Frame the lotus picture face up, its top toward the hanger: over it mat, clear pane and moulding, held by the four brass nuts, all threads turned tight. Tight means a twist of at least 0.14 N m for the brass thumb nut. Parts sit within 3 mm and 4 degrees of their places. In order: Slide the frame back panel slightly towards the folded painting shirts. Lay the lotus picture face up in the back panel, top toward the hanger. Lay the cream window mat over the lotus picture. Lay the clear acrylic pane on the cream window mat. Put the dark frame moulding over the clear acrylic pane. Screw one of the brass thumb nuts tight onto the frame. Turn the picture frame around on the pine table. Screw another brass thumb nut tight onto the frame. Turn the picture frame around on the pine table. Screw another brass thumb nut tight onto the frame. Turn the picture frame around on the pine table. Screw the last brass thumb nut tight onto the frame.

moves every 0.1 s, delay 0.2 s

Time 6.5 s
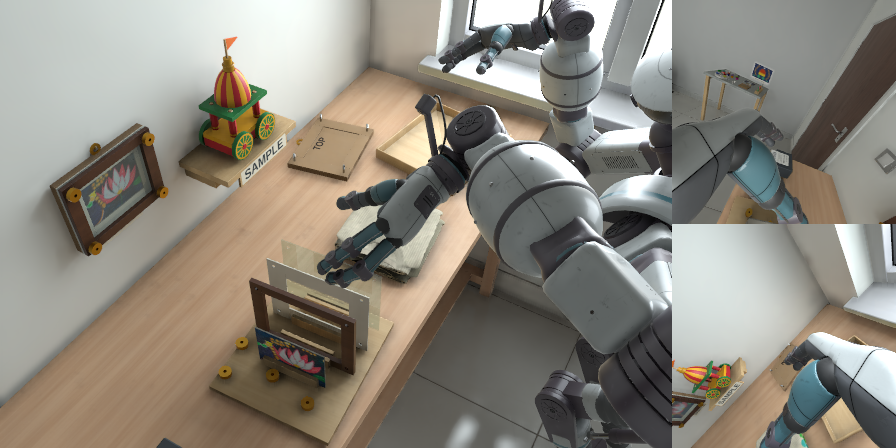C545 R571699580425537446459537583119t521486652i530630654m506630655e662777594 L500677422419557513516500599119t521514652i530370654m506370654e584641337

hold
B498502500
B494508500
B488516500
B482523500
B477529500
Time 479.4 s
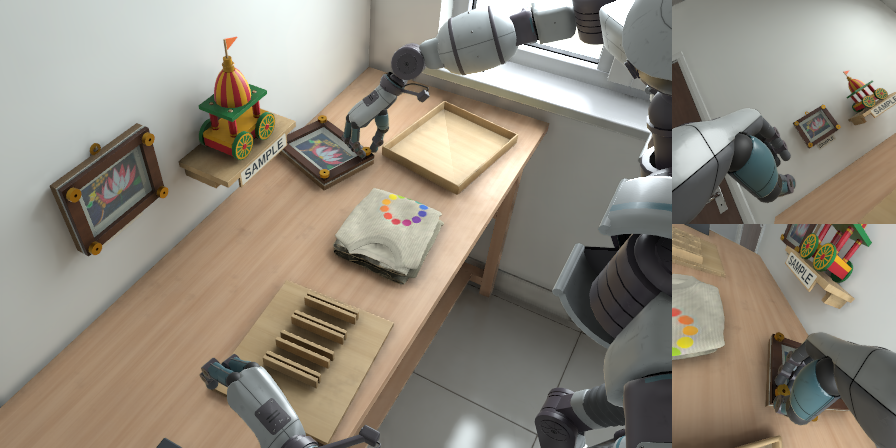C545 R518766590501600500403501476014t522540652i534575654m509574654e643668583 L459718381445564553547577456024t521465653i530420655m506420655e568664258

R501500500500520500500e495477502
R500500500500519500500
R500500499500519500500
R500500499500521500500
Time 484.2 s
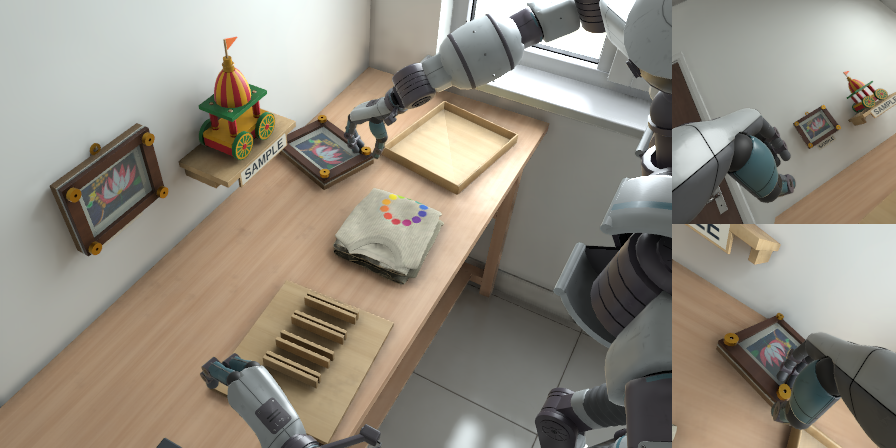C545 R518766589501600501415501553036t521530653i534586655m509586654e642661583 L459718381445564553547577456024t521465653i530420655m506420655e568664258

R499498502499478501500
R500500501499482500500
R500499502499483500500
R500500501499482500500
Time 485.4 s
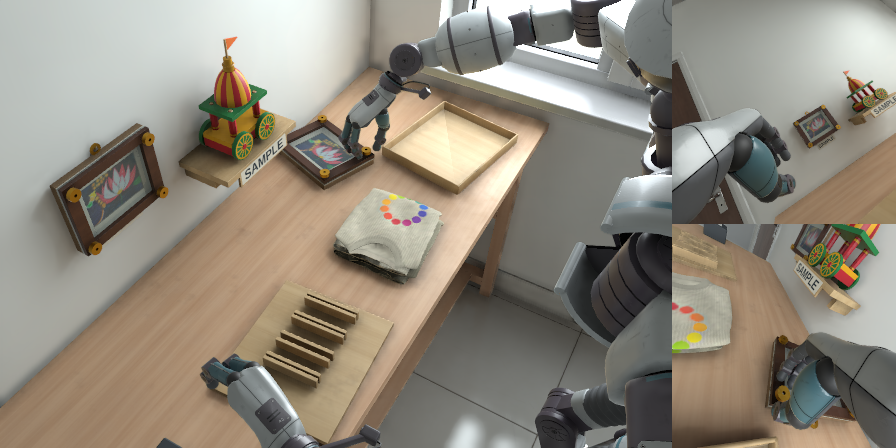C545 R518766590500600500409500458036t522530653i534586655m509586654e642670582 L459718381445564553547576456024t521465653i530420655m506420655e567664258

R498499501500449499500
R499501500500449499500
R498499500501457499500e444500487
R499499501501468498500
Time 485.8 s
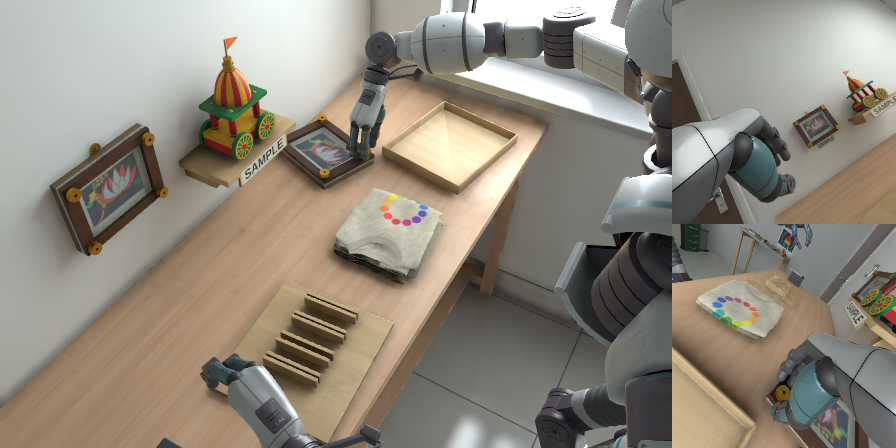C545 R518766590499600499457499410036t522530653i534586655m509586654e627681578 L459718381445564553547576456024t521465653i530420655m506420655e567664258

R499498501502483498500
hold
hold
hold
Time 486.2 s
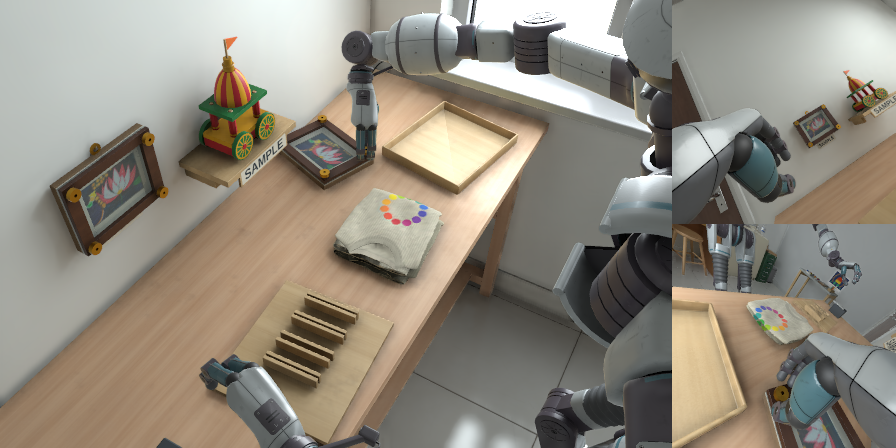C545 R517766590499600499493499400036t522530653i534586655m509586654e611682573 L459718381445564553547576456024t521465653i530420655m506420655e567664258

R500501501t500503500i500497500m500498500
R500502501t500507500i500494500m500495500
R500502502500501500500t500510500i500491500m500492500
Rt500505500i500494500m500490500
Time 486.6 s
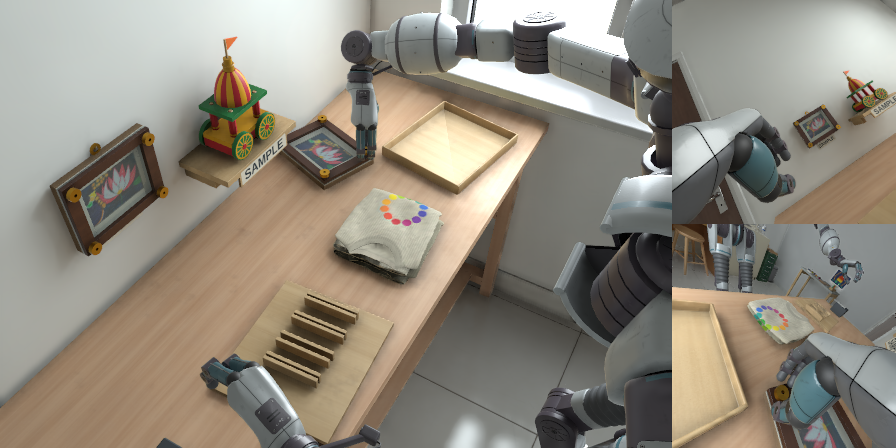C545 R517766590500600500493500400033t522531654i534584655m509585654e610682573 L459718381445564553547576456024t521465653i530420655m506420655e567664258

R500500502500502500500t500505500i500494500m500496500
R500500501500503500500t500500499i500499499m500496500
R500500500500509500500t500508498i499495499m500499499
R500500500500518500500t501516495i498492497m500495497
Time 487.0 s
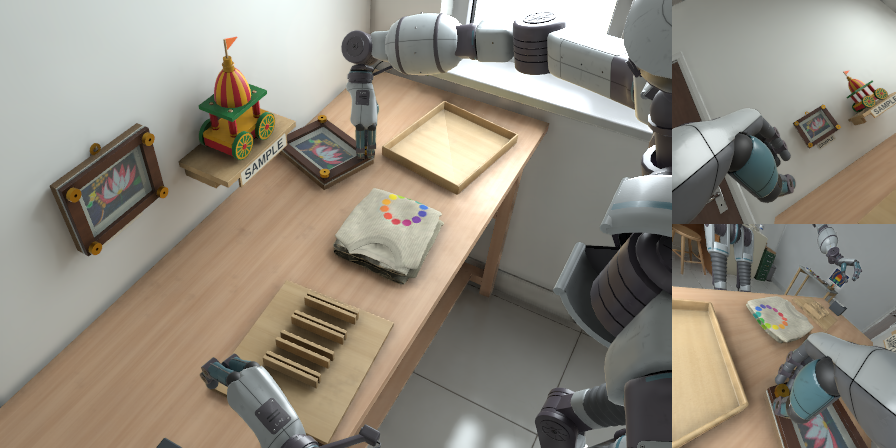C545 R517766591500600500491500400019t522538654i534578655m509577655e610682573 L459718381445564553547577456024t521465653i530420655m506420655e567664258

R501500500500533500500t502522493i498489497m500493496e541497513
R501500500500546500500m500492497
R502499499500552501500
R501499499500551502500e556480512
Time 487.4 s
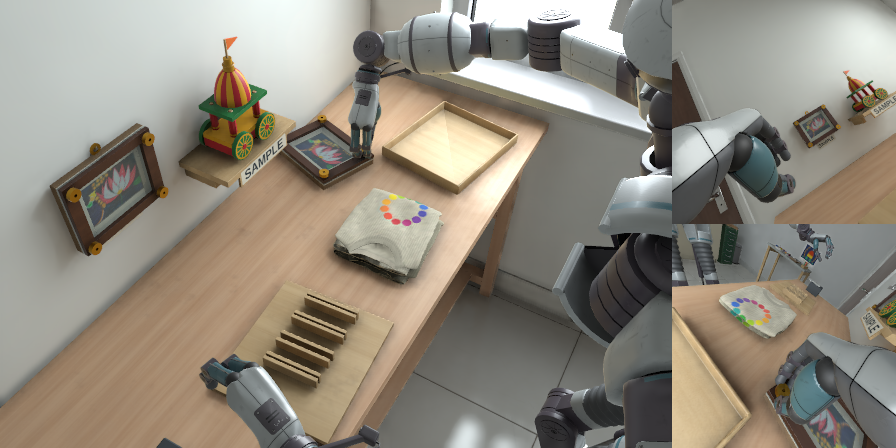C545 R517767591501600501457501410016t520541653i534577655m509576653e619682576 L459718381445564553547576456024t521465653i530420655m506420655e568664258

R501499498500543502500t504519494m499492497e540470511
R500500499500534502500e525469508
R500500498500529501500e514469506
R500500500500528501500e505464505
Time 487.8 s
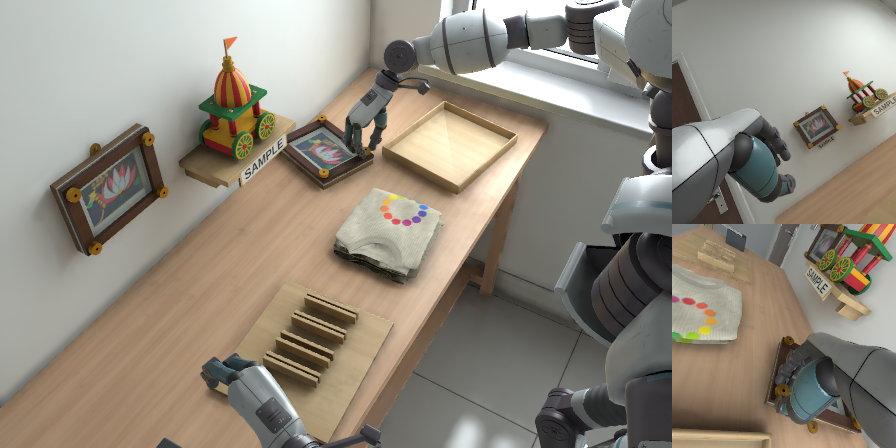C545 R518767590501600500410501456015t520540653i534576655m509576654e640674581 L459718381445564553547577456024t521465653i530420655m506420655e568664258

R501500500500525501500
R501500500501521500500e498474502
R500500500500519500500e493475501
R500500500500519500500
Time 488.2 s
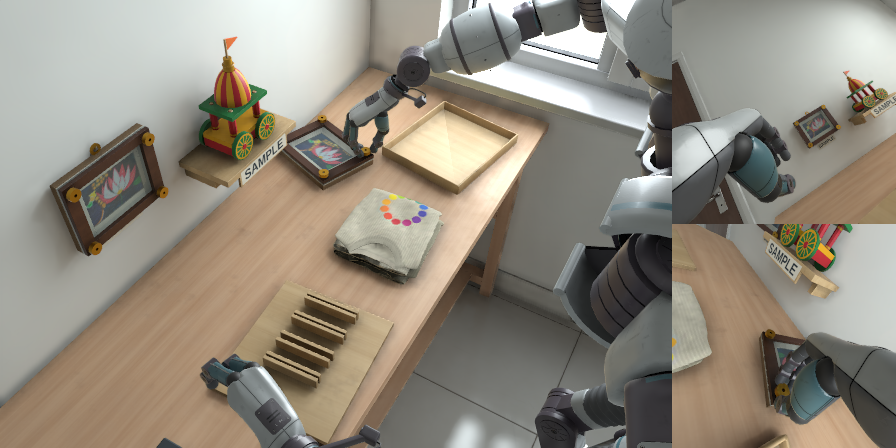C545 R518767590500600500400500493015t521541653i534577655m508574653e643661583 L459718381445564553547577456024t521465653i530420655m506420655e568664258

R500500500500519500500t504520494i498488496m500495498
R500500499500520499500
R500500500501523499500
R499500500501527500500e501512500
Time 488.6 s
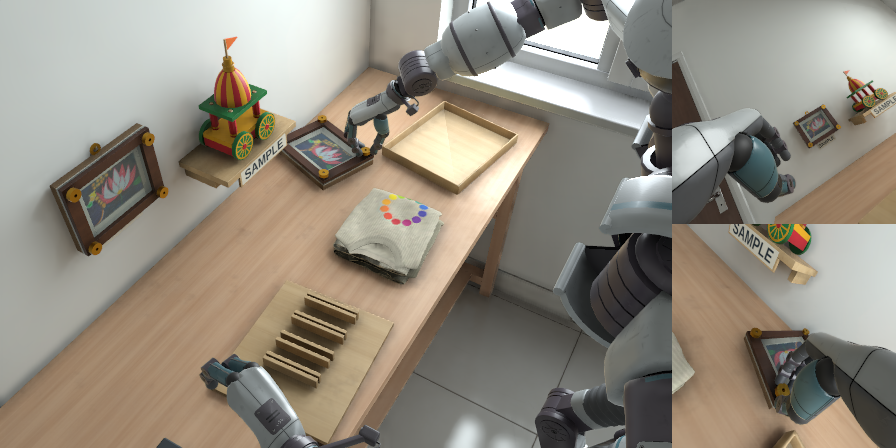C545 R518766590500600499403501524014t521541653i535577655m508575653e642655584 L459718381445564553547576456024t521465653i530420655m506420655e567664258

R499500500501529500500t504518494i497489496
R499500500501532500500
R498500500501541500500e481513497
R498499500501549500500
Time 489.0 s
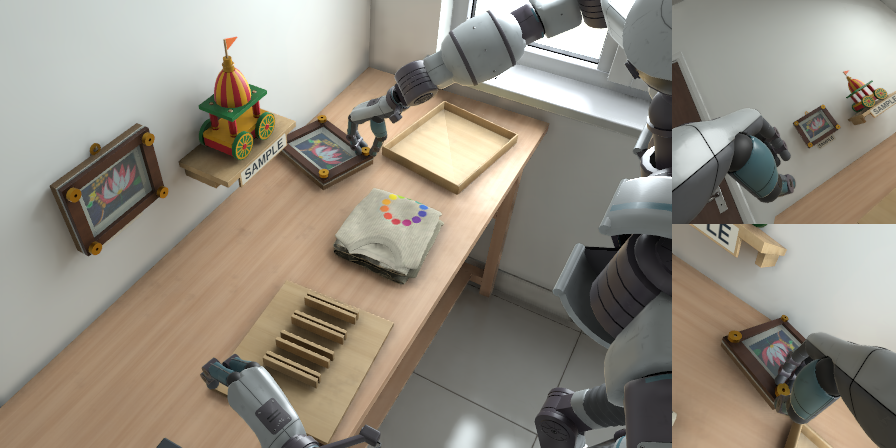C545 R518767590500600500421500561015t520541653i534576654m508575653e642660583 L459718381445564553547577456024t521465653i530420655m506420655e568664258

R498499500501553500500e458511494
R498500500501555499500t505520494
R497499499500555499500e447513488
R497499499500555498500
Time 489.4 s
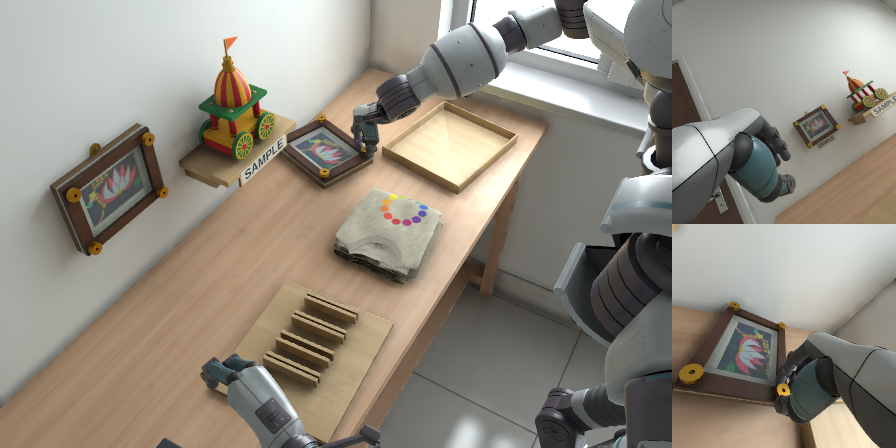C545 R518767590499600500474500597015t520541653i534576654m508575653e632664582 L459718381445564553547576456024t521465653i530420655m506420655e567664258

R498499499500555498500e449516483
R498500499500556498500
R498499499500556498500e457519480
R499498498500553498500
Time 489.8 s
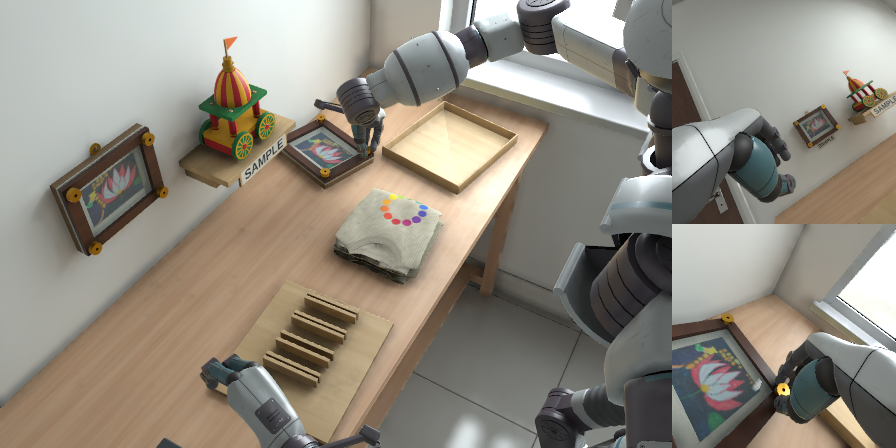C545 R517767590498600500551501586014t521541653i534577655m508575653e612670576 L459718381445565553547576456024t521465653i530420655m506420655e568664258

R499498498500544499500
R500499498499533499500t505518494i498487496e480510488
R500499499499518499500
hold
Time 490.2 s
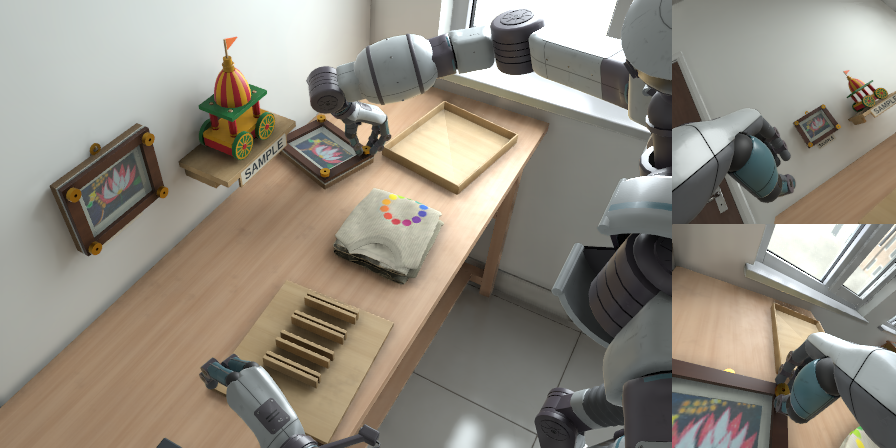C545 R517767590499600501595500532014t521541653i534577655m508575653e598678569 L459718381445565553547576456024t521465653i530420655m506420655e568664258

R500499499500501500500
Rt504511497i497490497m500497499
hold
hold
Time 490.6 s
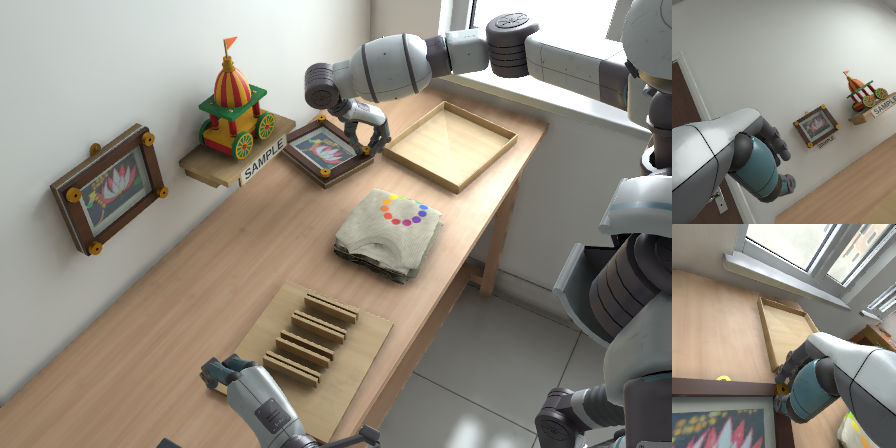C545 R517767590500600500598500522014t522541653i535577655m508575653e595680567 L459718381445564553547576456024t521465653i530420655m506420655e568664258

Rt503512497
R500498499
R500497499
hold
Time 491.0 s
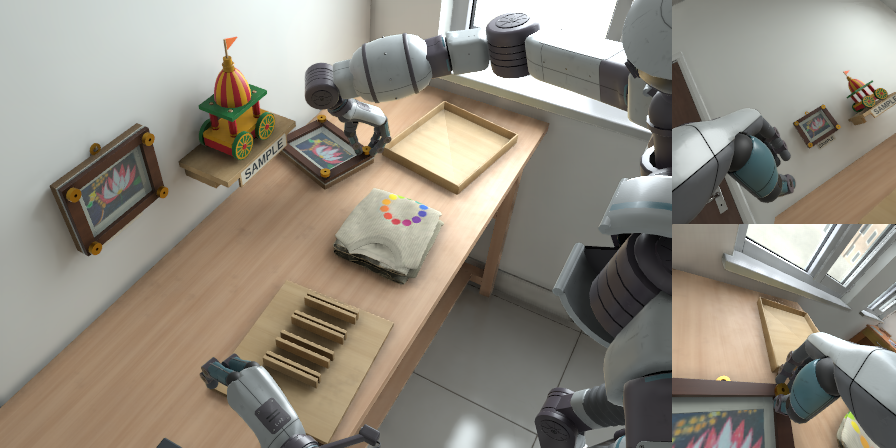C545 R517767590500600500598500522015t522541653i534578655m508575654e595680567 L459718381445564553547576456024t521465653i530420655m506420655e568664258

hold
Rt502511496m501498499
Rt502511497i499491497m501499499
Rt501505499i499496499m500499500
Rt500500501i499500500m499500500
Ri499501500
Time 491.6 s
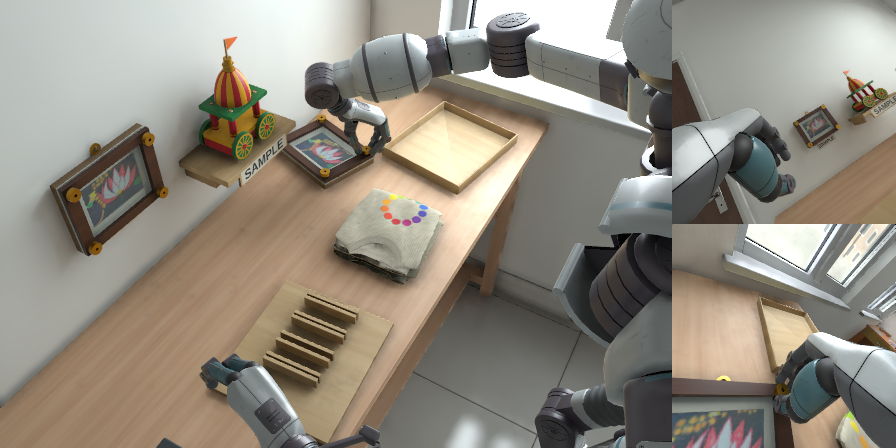C545 R517766590500600500598500522016t522540653i534578655m509575654e595679567 L459718381445564553547576456024t521465653i530420655m506420655e568664258

Rt500499500m500501500
R500499500500498500500i500501499
R500499500500496500500t500499499i500501500m500502500
R500499500500492500500t500494499i500505500m500506500
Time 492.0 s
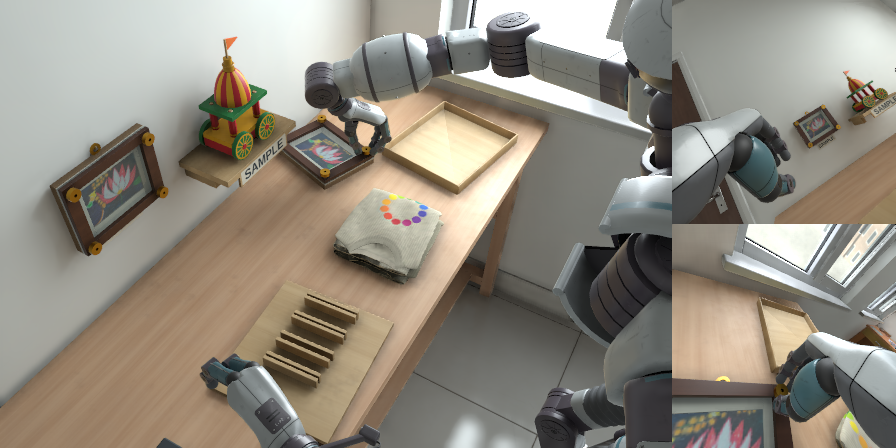C545 R517766590500600500598500522019t522539654i533580655m508576654e595679567 L459718381445564553547577456024t521465653i530420655m506420655e568664258

R500500499500486500500t500491500i500508500m501511500
R500500499500473500500i500506500
R501500500500458500500i500502500m501504500e524484514
R501500500500449500500
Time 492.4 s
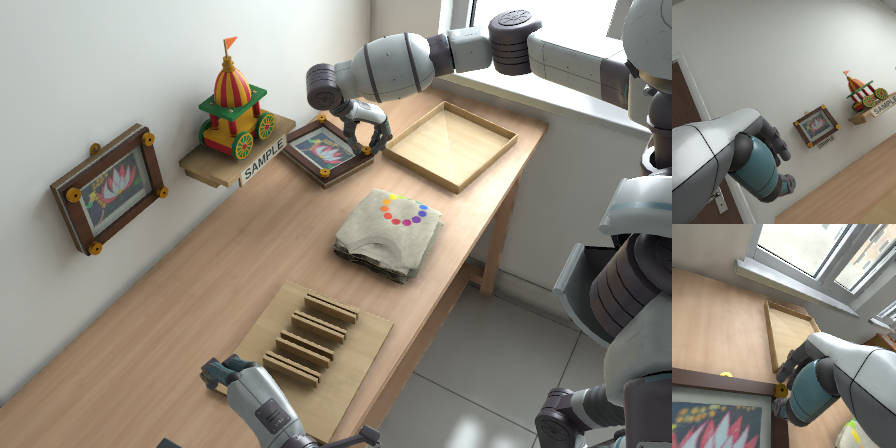C545 R517766589500600500594500534029t522534653i533584655m508582654e597678568 L459718381445564553547576456024t521465653i530420655m506420655e568664258

R502500499500446500500e538479519
R502501499499445500500
R501500500499445501500e548482517
R501499500499445501500
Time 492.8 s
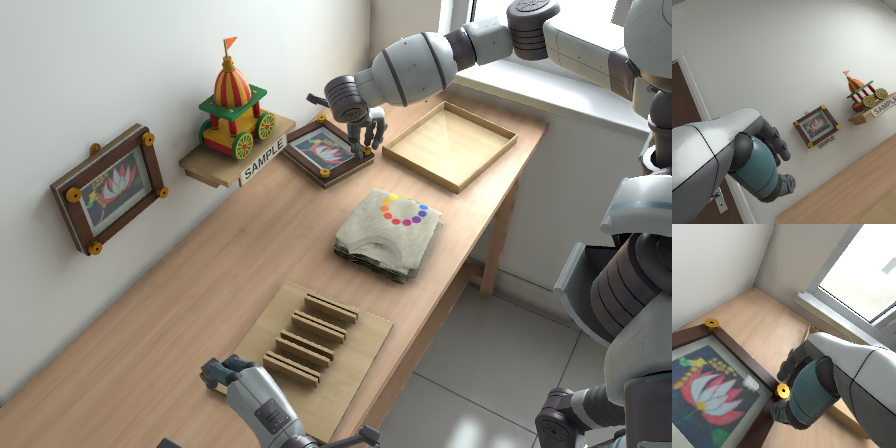C545 R517766589501600500551499586036t522530654i533586655m509586654e609671575 L459718381445564553547577456024t521465653i530420655m506420655e567664258

R502500500499445501500e550485512
R502501499499445501500
R501499500499445502500e545487507
R501500500499451502500
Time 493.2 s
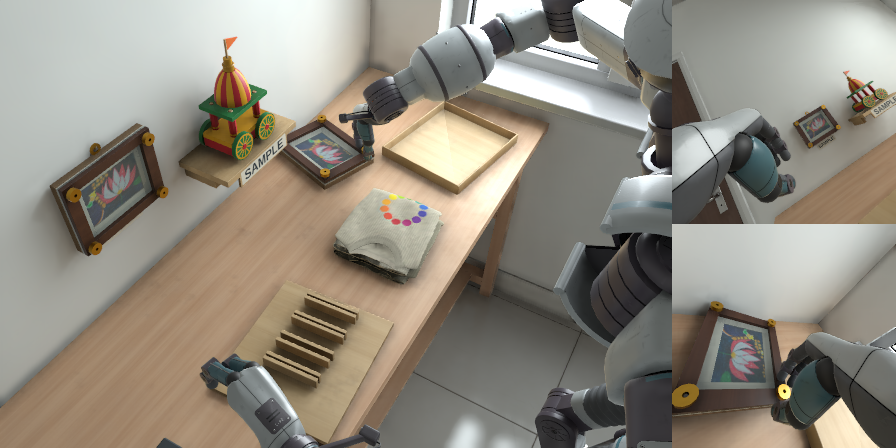C545 R517766589502600500473500596036t522530654i533586655m509586654e628665581 L459718381445564553547577456024t521465653i530420655m506420655e567664258

R501500501498459502500
R501501501498465501500e512486502
R500500502499469501500
R500499502499476501500e495479501
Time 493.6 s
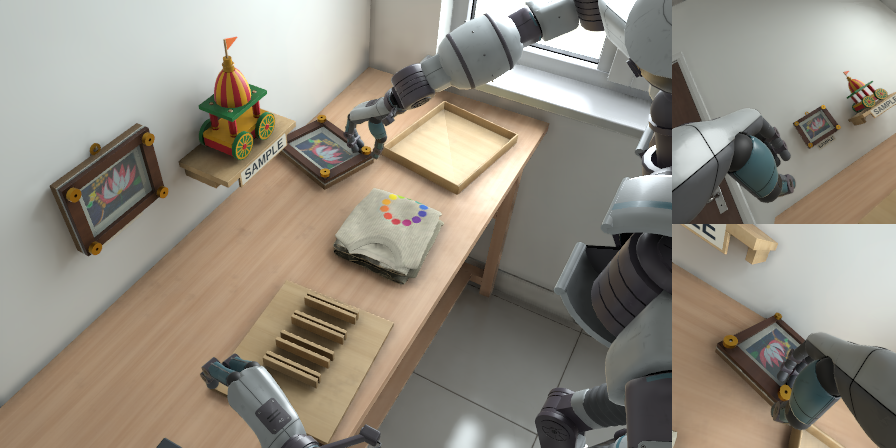C545 R518766589501600501417501555036t522530654i533586655m509586654e642660583 L459718381445564553547577456024t521465653i530420655m506420655e567664258

R500499502498481501500
R500499502499483500500
R500499502499483500500
R499499501499483500500
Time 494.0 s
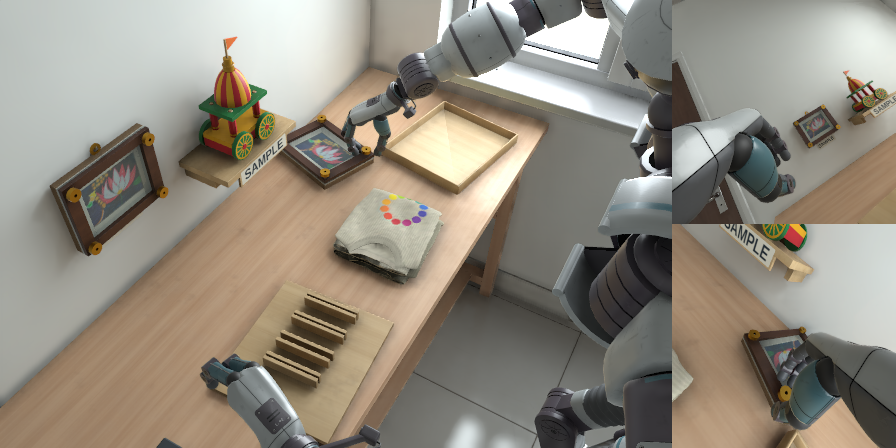C545 R518766589500600501402500520036t522530654i533586655m509586654e641652584 L459718381445564553547576456024t521465653i530420655m506420655e568664258

R499500501500482500500e506522500
R500501500500479500500e510534499
R501501500499477500500e508537498
R500500500499476500500e504535496
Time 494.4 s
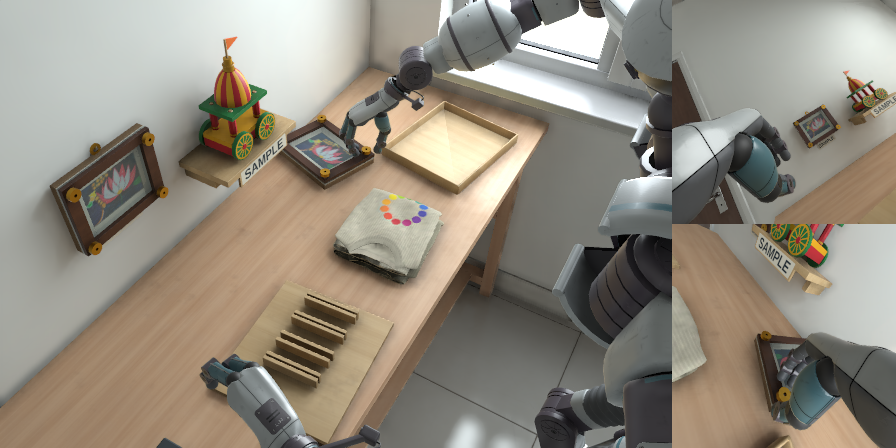C545 R517766590500600501400500495036t522530654i533586655m509586654e640654584 L459718381445564553547576456024t521465653i530420655m506420655e568664258

R500500500500476500500e498533496
R498498501500471501500e489534494
R499501500500462500500e475536491
R499501501500454500500
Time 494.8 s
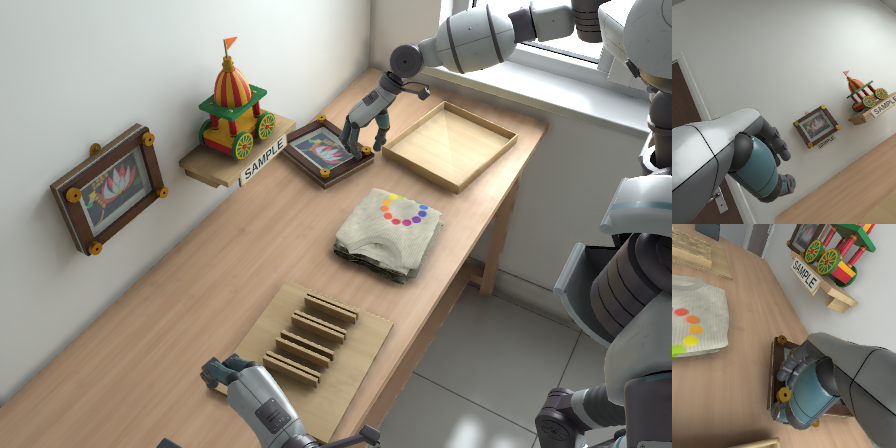C545 R517765590500600500407500462036t522530654i533586655m509586654e642669582 L459718381445564553547577456024t521465653i530420655m506420655e568664258

R499502501500449499500
R498501501500449499500e437507486
R498499500500456499500
R498499500501468498500
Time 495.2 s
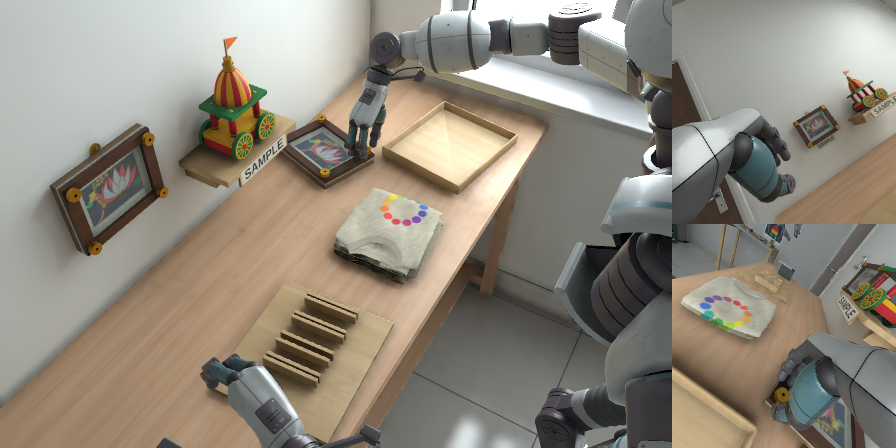C545 R518766590499600500448499415036t522530654i533586655m509586654e628680578 L459718381445564553547576456024t521465653i530420655m506420655e567664258

R499502500502483498500
R500504500
R501503501
hold
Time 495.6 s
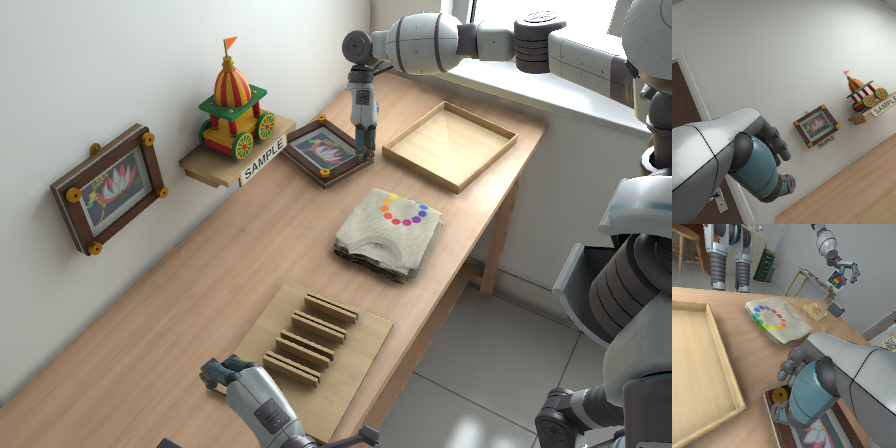C545 R517766589499600499493499400036t522530654i533586655m509586654e611682573 L459718381445564553547576456024t521465653i530420655m506420655e568664258

hold
Rt499500500
hold
R500501501
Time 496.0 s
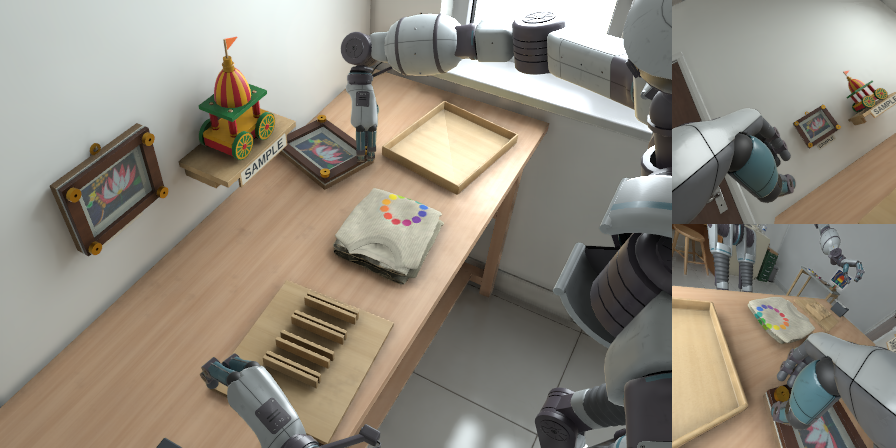C545 R517767590500600500493500400036t522530654i533586655m509586654e610682573 L459718381445564553547576456024t521465653i530420655m506420655e568664258

hold
R500502500
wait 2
R500500501t500503500i500497500m500499501
R501499502t500507500i500493500m500495501
R501499503499501500500t500510500i500490500m500492500
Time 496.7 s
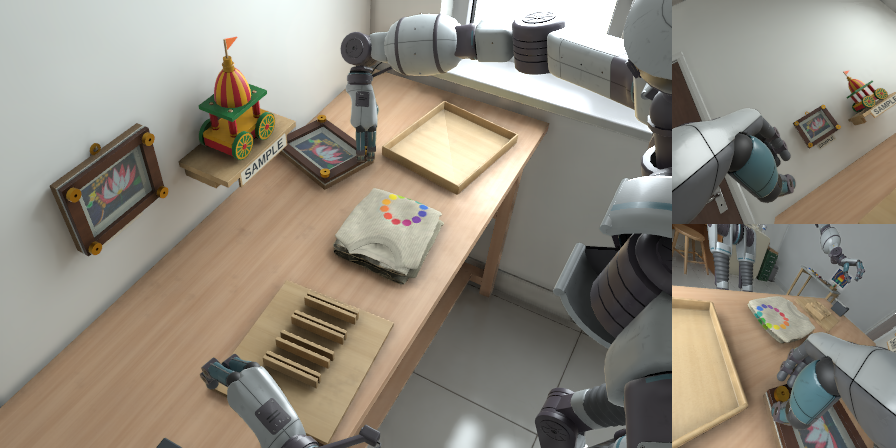C545 R517767590500600501493501400036t521530653i533586655m509586654e610682573 L459718381445564553547577456024t521465653i530420655m506420655e568664258

Rt500505500i500494500
R500500501500501500500t500505500i500494500m500494500
R500500500500503500500t500501500i500499500m500499500
R501500500500509500500t501508498i500495499m500498499e511497504
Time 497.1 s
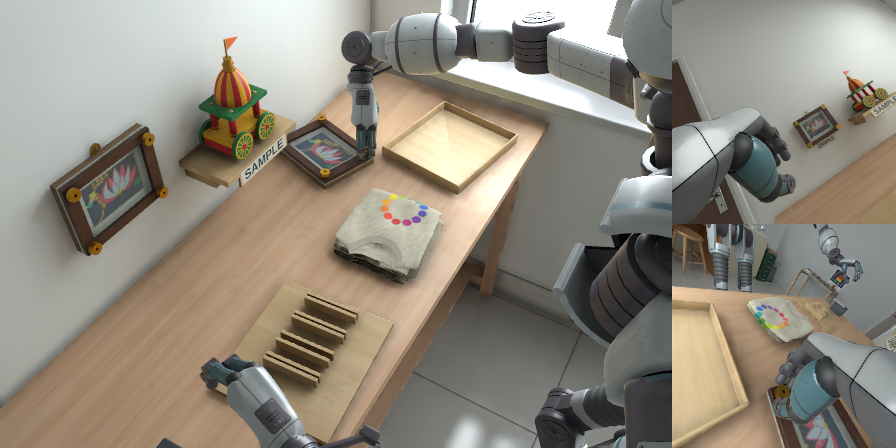C545 R518767591500600500492500400021t521537654i533578655m509579654e610682573 L459718381445564553547576456024t521465653i530420655m506420655e568664258

R501500500500518500500t501515495i499493497m500495497
R501500500500533500500t502518494i499491497m499493497
R501500499500546500500t502518494i498490496m499493497e557496515
R501500499500550501500
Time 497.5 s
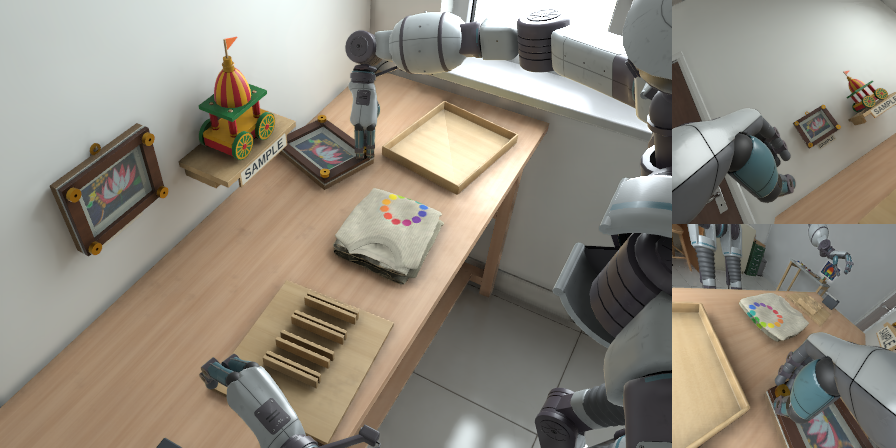C545 R518767591500600500479500402016t521540653i534576655m509577654e614681574 L459718381445564553547577456024t521465653i530420655m506420655e568664258

R501500499500549502500t503518494i498489497m500492497e553485512
R500499499500543502500e541476509
R500500500500535502500e527472507
R500500499500529501500e516471506
